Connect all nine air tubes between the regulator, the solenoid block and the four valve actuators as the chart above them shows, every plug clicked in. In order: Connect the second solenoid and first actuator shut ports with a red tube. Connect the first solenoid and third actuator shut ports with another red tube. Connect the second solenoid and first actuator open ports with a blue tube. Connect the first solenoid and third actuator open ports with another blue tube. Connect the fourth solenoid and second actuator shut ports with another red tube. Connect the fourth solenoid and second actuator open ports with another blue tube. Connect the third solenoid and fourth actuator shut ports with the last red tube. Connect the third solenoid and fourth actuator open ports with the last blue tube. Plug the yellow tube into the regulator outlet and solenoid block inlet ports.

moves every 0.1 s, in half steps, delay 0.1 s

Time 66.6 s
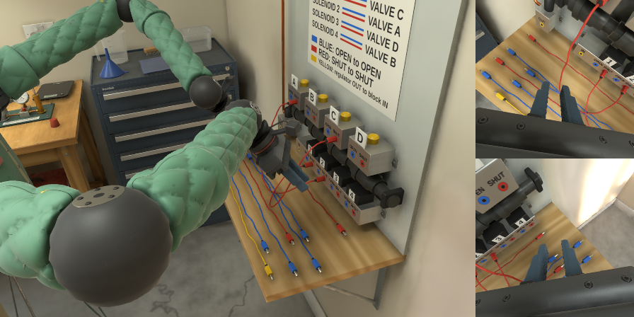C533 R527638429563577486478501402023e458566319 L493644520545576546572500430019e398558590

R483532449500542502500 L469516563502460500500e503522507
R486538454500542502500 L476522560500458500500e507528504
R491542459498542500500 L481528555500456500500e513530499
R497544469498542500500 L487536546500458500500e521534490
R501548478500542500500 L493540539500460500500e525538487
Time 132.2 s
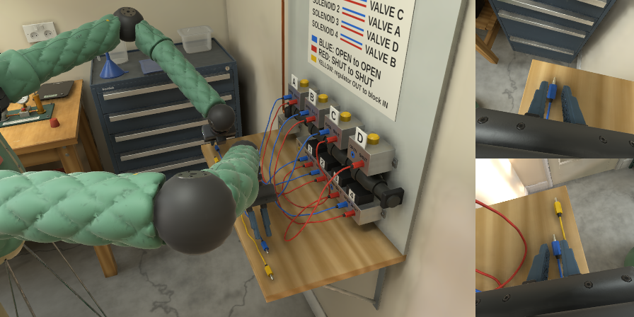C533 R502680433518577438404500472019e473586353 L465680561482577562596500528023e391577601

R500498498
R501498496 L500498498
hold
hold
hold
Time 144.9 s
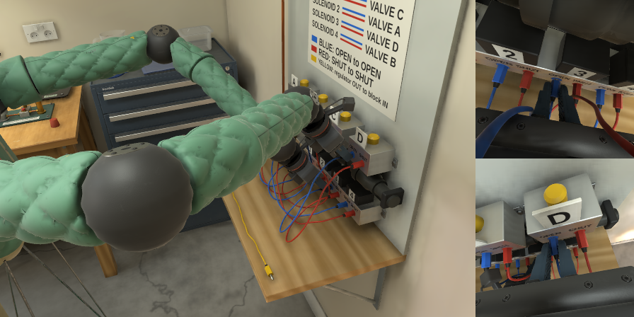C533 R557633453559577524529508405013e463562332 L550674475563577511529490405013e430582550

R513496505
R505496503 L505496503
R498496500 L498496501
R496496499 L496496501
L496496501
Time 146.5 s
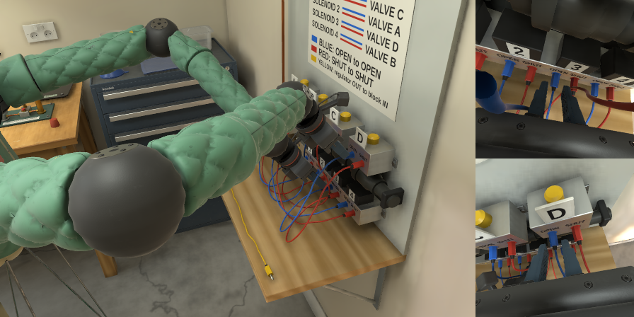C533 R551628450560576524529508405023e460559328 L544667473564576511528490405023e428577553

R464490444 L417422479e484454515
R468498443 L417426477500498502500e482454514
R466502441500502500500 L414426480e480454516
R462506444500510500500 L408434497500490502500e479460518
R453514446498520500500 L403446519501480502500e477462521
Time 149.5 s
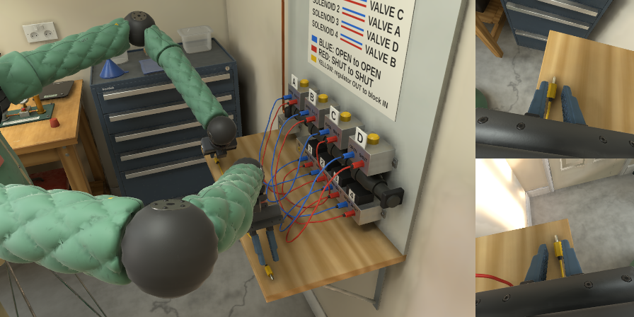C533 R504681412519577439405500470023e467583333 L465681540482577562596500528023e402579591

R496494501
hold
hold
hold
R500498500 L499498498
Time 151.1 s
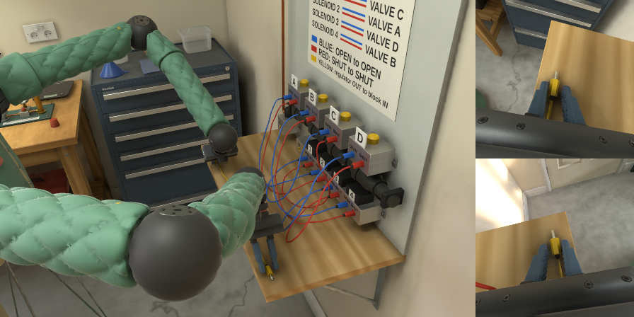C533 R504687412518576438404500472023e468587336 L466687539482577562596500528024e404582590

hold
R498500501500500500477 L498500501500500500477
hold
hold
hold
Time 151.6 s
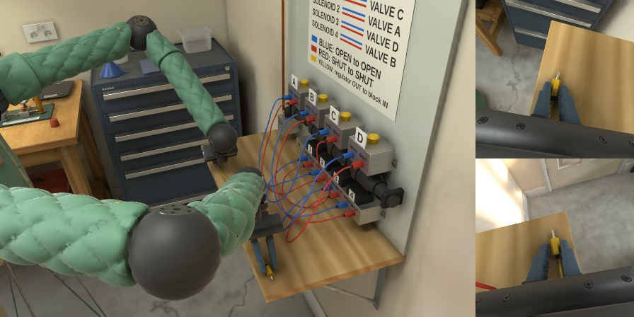C533 R504687412518576438404500472014e468587336 L466687539482577562596500528014e404582590

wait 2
R492476500500492500500e500486500 L494476499500508500500
R489448502500482500500e496468493 L493448496500516500500
R497412512500472500500e492448490 L504412493500526498500
R507398522500466500500e492444498 L517398490500534500500
R516394539500464500500 L530394493500538500500
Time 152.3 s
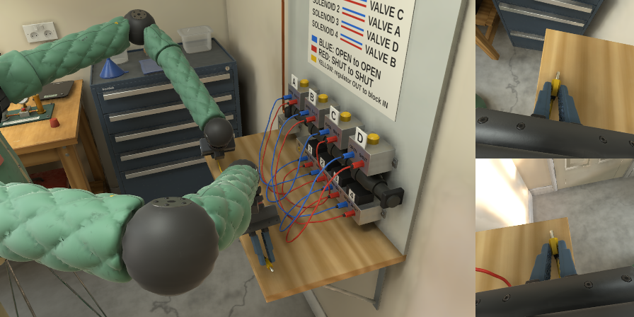C533 R503679413525576440408500462013e467581333 L466679539488577563598500518013e402576591

R516406553500462500500 L533406498500538500500
R511426575500460500500 L532426505500538500500e483456504
R503444591500460500500 L525446514500538500500e477462511
R494460607498460500500 L520462521500540500500
R488472614498460500500 L513472526500540500500
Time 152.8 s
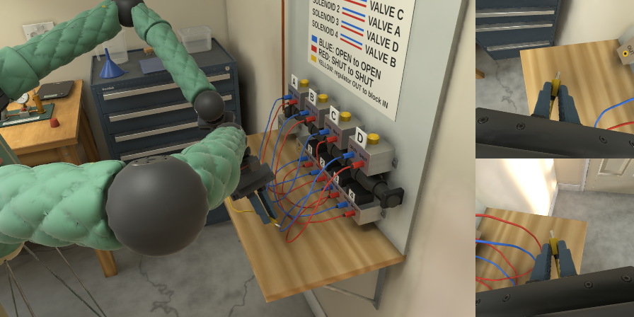C533 R506658428543577452426500433013e466568338 L474657539510577564599500485013e396561593

R485480618500462500500 L510480527500538498500
R483482617502462500500 L510484527500538498500
R484486615502462500500e516494582 L512484527500538500500e463496528
R485486618500460500500 L513482525500538500500e461494528
R485484618500462498500 L513482525500538500500e458500529
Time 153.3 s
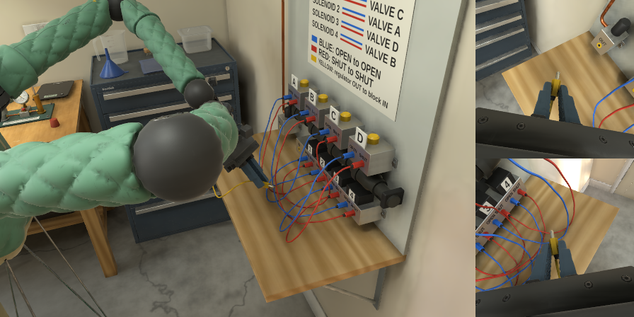C533 R503653458556577469452499412013e470564357 L477653545531576556588500452013e384558601

R485484618502462499500 L511484525500538500500e458506529
R485484620502460500500 L513482525500540500500e453506532
R485484616502460500500 L511484523500538500500
R485484616502460500500 L513484525500538498500e453530536
R487486616500460500500 L515484526500538498500e449546542
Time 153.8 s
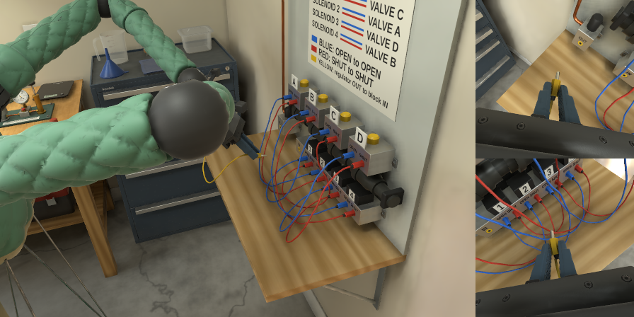C533 R500649489564576490485499401013e472561376 L481649553548577543566500425013e371557610

R496496614500462500500 L520494527500538500500e457546535
R505510610502464500500 L530510530500536500500e475532521
R529538587502470500500 L547538525500530500500e504534507
R551562563502476500500 L562560523500524500500e530540497
R567582538502482500500 L569580520500516500500e550546487
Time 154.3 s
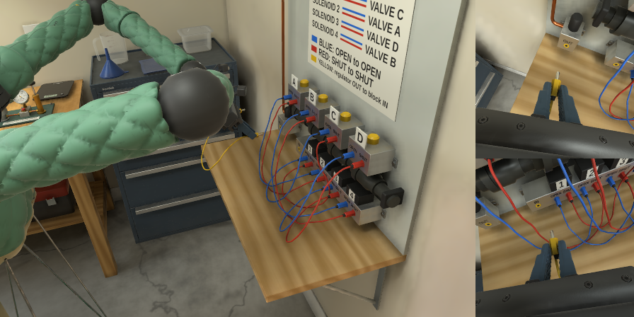C533 R500651517563577510517499401013e472565393 L488651560559576526540500408013e361565617

R569586522502488499500 L570584518500512498500e558546481
R567580513500492498500 L564578517500508498500e561542475
R561572512500492498500 L558570516498506500500e559544475
R553544512 L550544514500504500500e553534475
R545522508 L542518512e544522477
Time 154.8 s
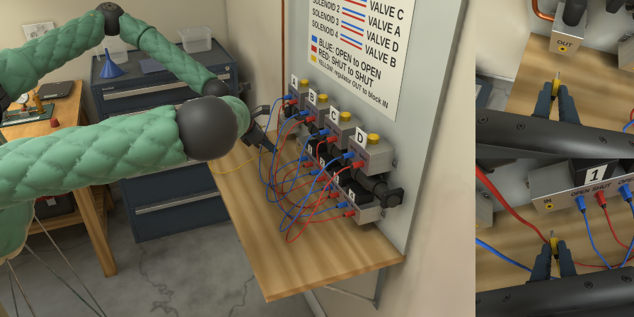C533 R517672526562577517528499404013e474579399 L505672566561577519530500405013e372575614

R526502502 L523500505500500498500e531510483
R509498496 L506498499
hold
hold
hold
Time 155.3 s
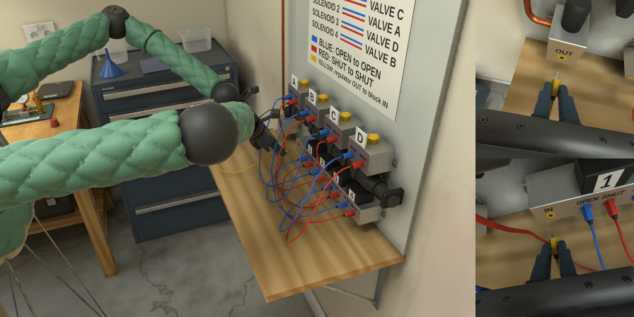C533 R524675527562576518529499404013e474582401 L511674568562576519529500404013e376576611

hold
R499498496 L499496496
R499498494
hold
hold
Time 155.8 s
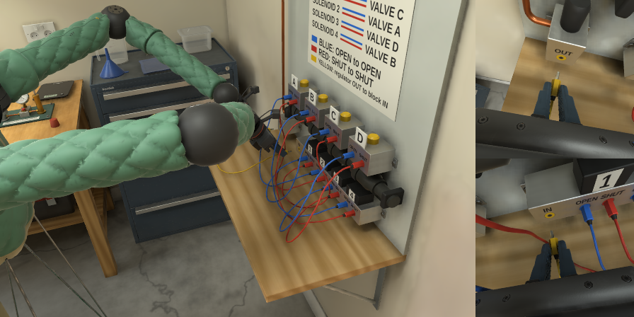C533 R524675527562576518528499404013e474582401 L512675568562576518529500404013e376576611

hold
hold
R510492500 L510496500500498502500
R524488503 L524494503499496504500
R530490505 L530494505
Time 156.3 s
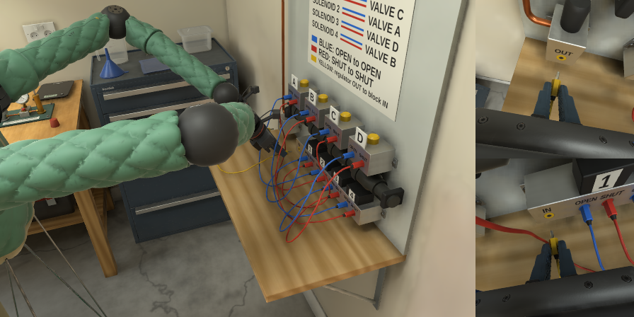C533 R524675527562576518528499404013e474582401 L512674568562577519529500404013e377576611

R526496504 L526496504
R518496504 L518496504
R512494503 L512496503
R508494502 L510496502
R508496502 L510496500
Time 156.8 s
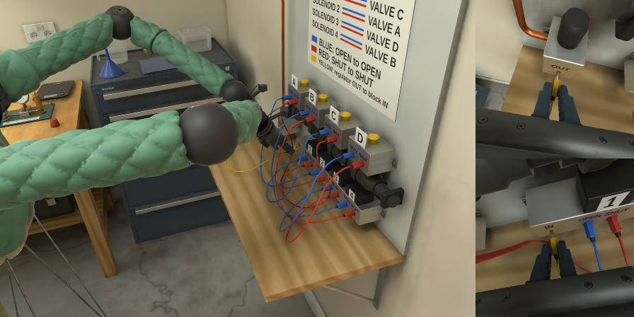C533 R531674528562576518528499404013e474583403 L518674569560578519530500405013e381577608

Le524508485
hold
hold
hold
R508496500 L508496502
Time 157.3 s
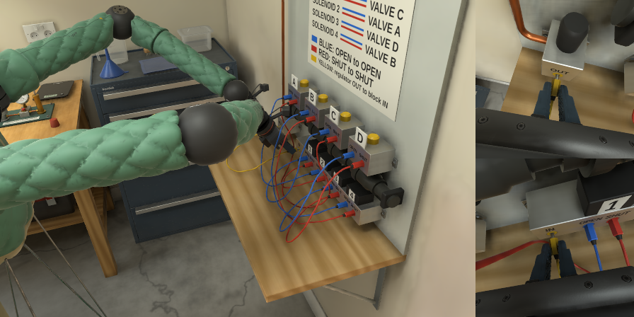C533 R531674529562576518528499404013e474583403 L519674570560578519530500405013e382576608

R516496504 L516496504
R523496505 L521496505
R523496505 L523496505
R523498505 L523498505
R512496501 L514496503
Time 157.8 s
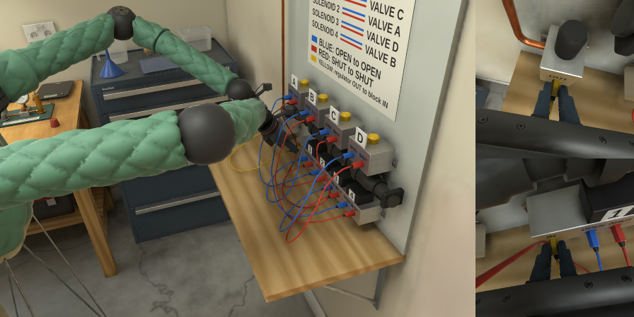C533 R534674529561577517528499404013e474584405 L522674570559579519530500405013e384577606

R504496499 L504496501
R497496497 L496496499e507506496
R495496497 L495496497
hold
L497496497
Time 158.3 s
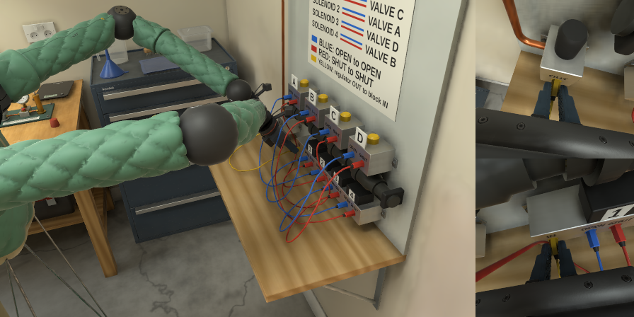C533 R534674529562576518528499404013e474584404 L522674570560578519530500405013e384576607

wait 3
L495496497
L493494496
hold
hold
R495496497500500500510 L493494496500498500510
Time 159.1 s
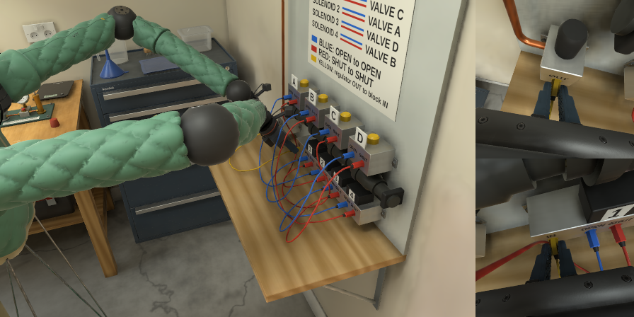C533 R534674529562576518529499404013e474584404 L522674570561577519530500405013e383576607

hold
hold
hold
R491486496 L491488496
R476470490 L476470490
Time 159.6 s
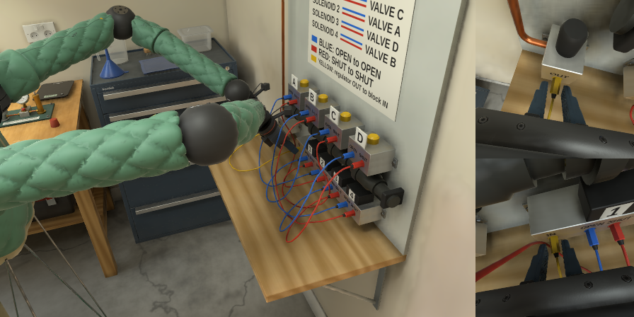C533 R533674529562576518529499404023e474584404 L521674570561577520531500405023e382576607

R453446483 L453446483e477476511
R431430478 L431426478e463468518
R418418473 L418418475e451468524
R412416471 L412416473e447468523
R415418468 L414418472e448470521
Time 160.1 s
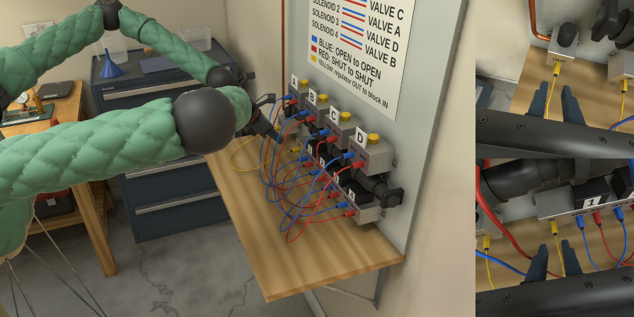C533 R518659525563576518529499404023e474573397 L506659566561577520531500405023e372569613

R422422465 L418422475e448472519
R430424449500502502540 L423424480500500502540e446474518
R445432426500502502540 L429432488500500502540e449480517
R471446405500500500540 L444446495502502500540e460486511
R495462388500500500540 L458460503500502500540e467494511
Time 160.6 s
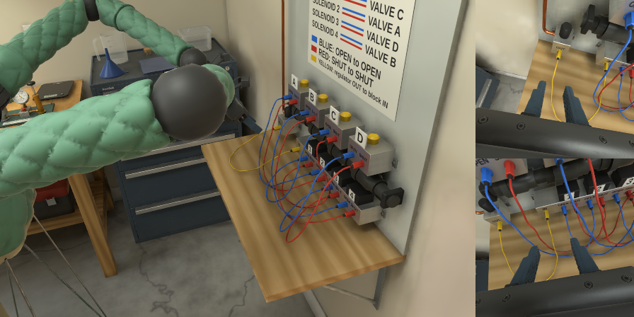C533 R501641512562576518528499404062e471559384 L486640561561577519531500405040e355561619

R513478380500500502540 L475474511500500500540e480502508
R524484378 L482482514500500502540
R525484383e483502395 L484484515
R523486384e478502398 L484484517
R523482382e473504393 L484484517500500498500
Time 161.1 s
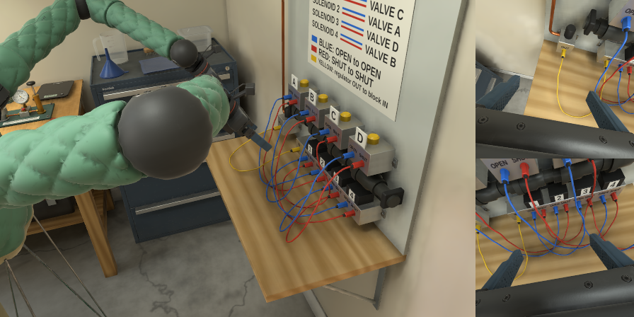C533 R505635483562576518529500404110e468555355 L480635565560578519530500405110e346560622

R524484380e470510392 L482484516
R523484384e466514398 L482484514
R525486383e462516399 L484484515502502500500
R525486383e458518400 L486484515
R523486382e453518401 L484484515
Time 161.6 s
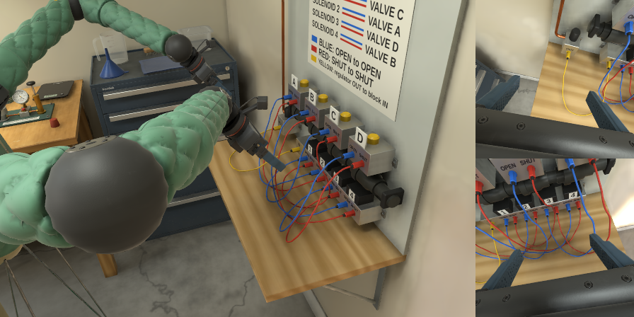C533 R512632453562576518529500404110e458556325 L476632569561577519529500404110e339560624

R523484384e450520404 L484484515
R523486382e448524408 L484482515
R523486382500500502500e445528411 L484484515
R523484384e445526419 L484484515e488514506
R522486398e449524435 L485486513500502500500e489524510
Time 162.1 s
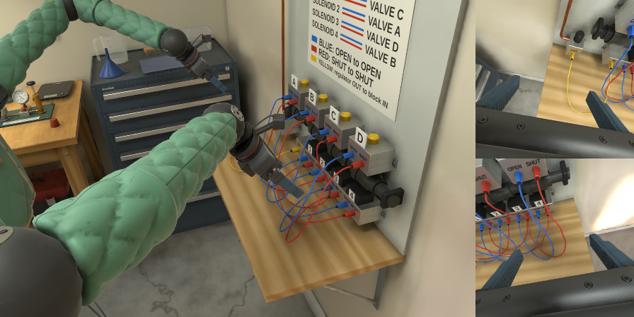C533 R518629424561577519529500404110e443562299 L473628573561577519529500404110e332561626

R518488412e459522447 L487488513e492526508
R511492443e476516470 L491490510e499516504
R504496474e494504492
R501498494
hold
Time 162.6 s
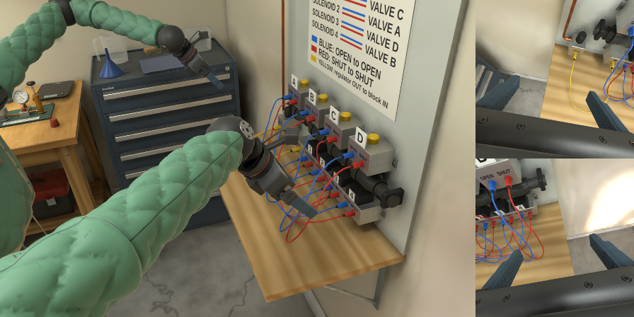C533 R521627408561577519529500404110e432566285 L471626576561577518528500404110e328566628

hold
hold
R496494499
R494494499
R496494501
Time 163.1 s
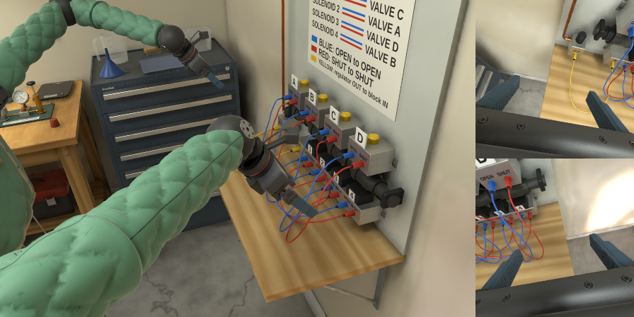C533 R521627408561577518529500404110e432566285 L471626576561577518528500404110e328566628

hold
hold
hold
L510510484500500500460
L524524469500500498460
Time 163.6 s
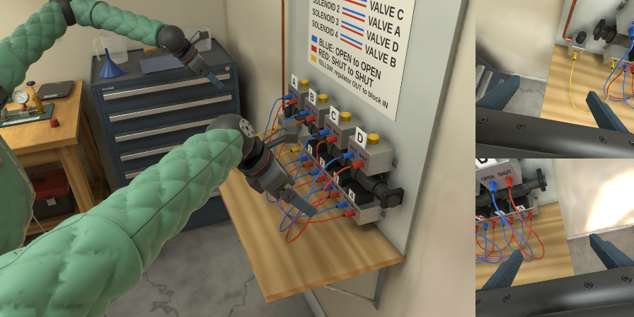C533 R521627408561577518529500404110e432566285 L471627576561577518528500404110e328566628

R499498498 L542542452500500498460
L552552444500500500460e598498475
L562560445500500500462e610498468
L565562458e604506467
L571568477e598518467
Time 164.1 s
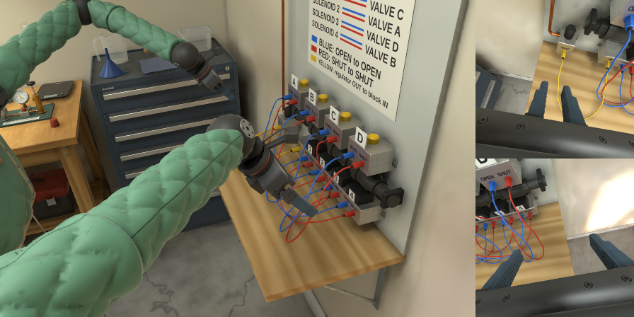C533 R521627408561577518529500404110e432566285 L484639564561577519529500404023e346565623

L575568497e589526469
L577566514e583532470
L577566522e579534469
L576564526e575536468
L574564525e573542468
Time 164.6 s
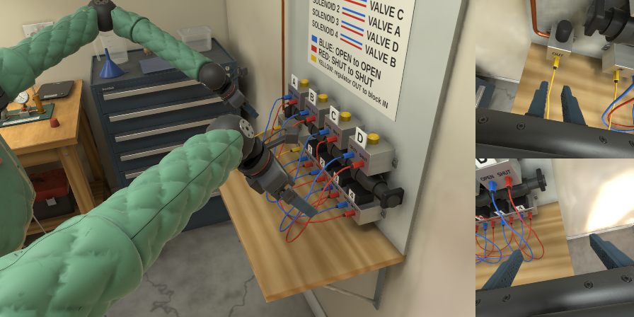C533 R521627408561577518529500404110e432566285 L504657565561577518529500404023e366571616

L571562523e569542467
L563556521e565540466
L547544517e552532471
L532532514e538526478
L515514508
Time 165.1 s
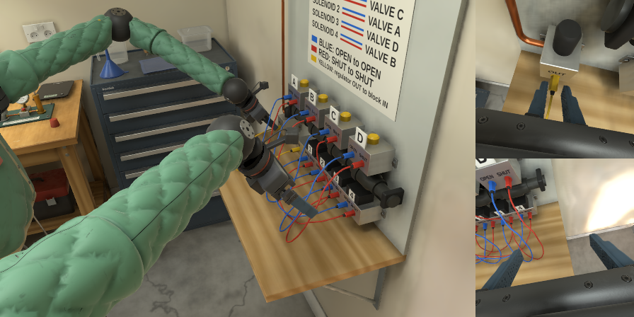C533 R521627408561577518529500404110e432566285 L520672569561577518528500404023e380579609

hold
L497496503
hold
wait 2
L497498503
L499498506
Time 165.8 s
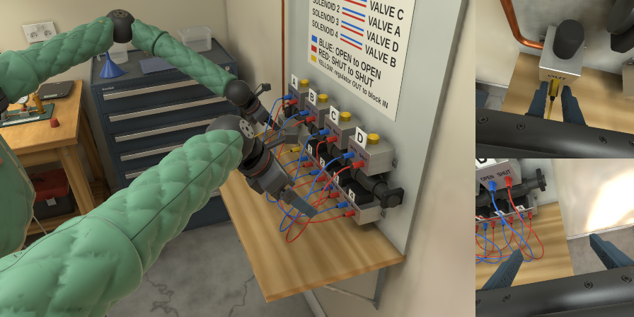C533 R521627408561577518529500404110e432566285 L522674570562577518528500404023e382580608

hold
L498498501
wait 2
L496496499
L495496497498498500477
hold
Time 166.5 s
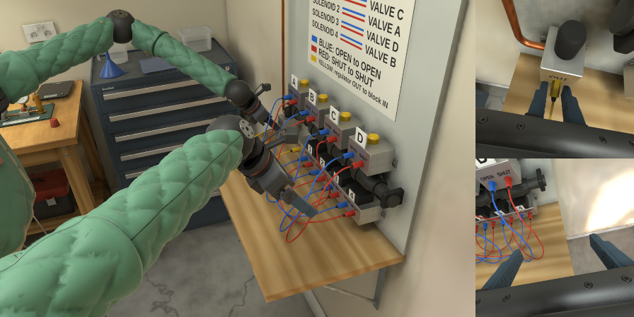C533 R521627408561577518529500404110e432566285 L522674570562577518528500404023e382580609

hold
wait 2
L500498502
L503498505
L509498506
L513498507
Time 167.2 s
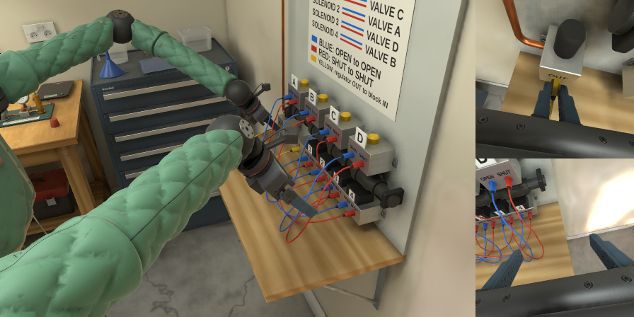C533 R521627408561577518529500404110e432566285 L522674570561577518529499404013e382580609

L515498508
L513498507
L503498505
L496498501
hold
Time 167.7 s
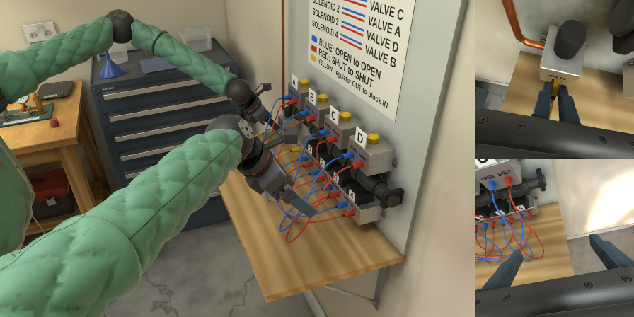C533 R521627408561577518529500404110e432566285 L522674570561578518529499404013e382581608

L496498499500500498500
L496498499
hold
L496498499500500500510
hold
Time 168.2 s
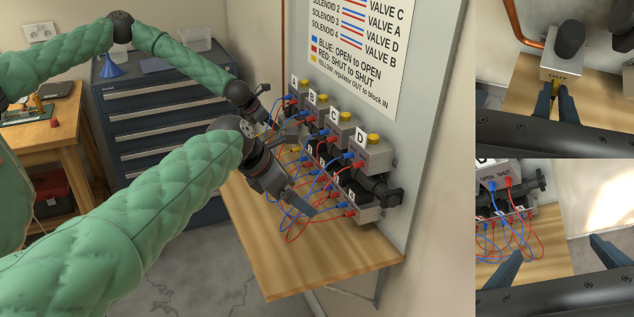C533 R521627408561577518529500404110e432566285 L522674570562576519529500404013e381581609

hold
hold
L496494501
L482480498e503490497
L467464492
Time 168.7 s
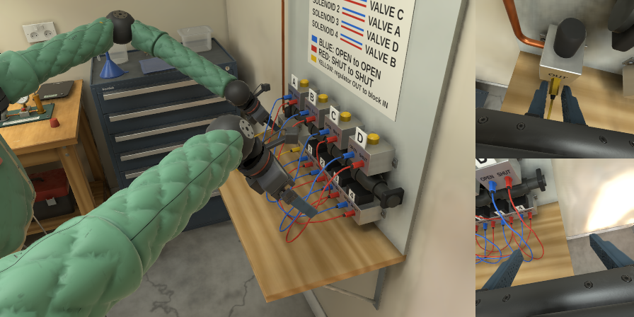C533 R521627408561577518529500404110e432566285 L521674570562576519529500404023e381581609

L448442486
L433432480
L424426480e454468522
L421428479e452464520
L421428480
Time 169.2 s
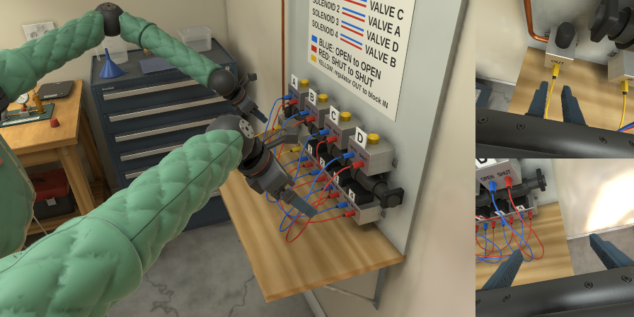C533 R521627408561577518529500404110e432566285 L508660566562576519529500404023e370574615

L422430482
L423426488e446478520
L422428498500500502540e440476521
L422430517500500502540e429478523
L424434536500500500540
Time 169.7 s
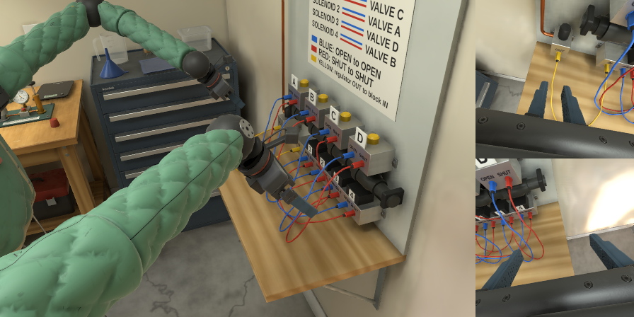C533 R521627408561577518529500404110e432566285 L489642562562576519529500404023e353566621

R498496501502500499500 L433442550500500500540
L444450557500500500540
L458462550500500502536
L469472536e463500508
L484484517
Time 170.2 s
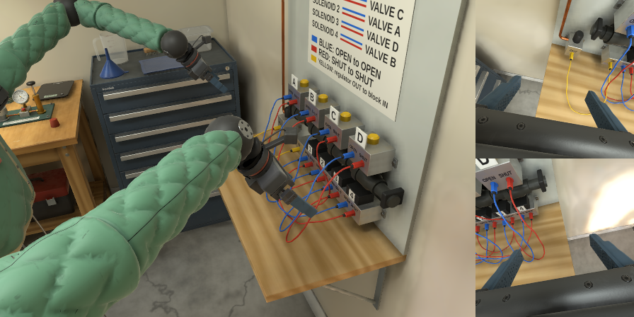C533 R521627408562576519529501404110e432566285 L473629574562576518529499404110e331567627

hold
hold
hold
hold
hold
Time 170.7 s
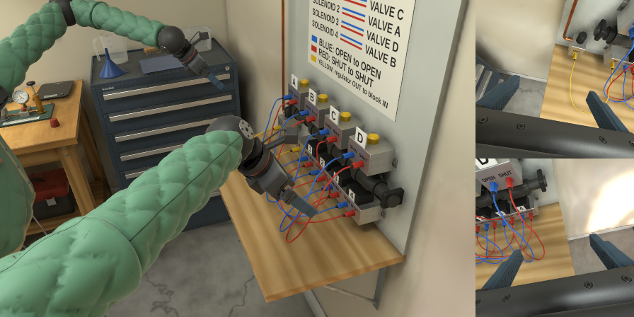C533 R521627408562576519529501404110e432566285 L471627576561577518529500404110e328566628

hold
L497496497
hold
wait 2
L511510486500500500460
L525524471500500500460
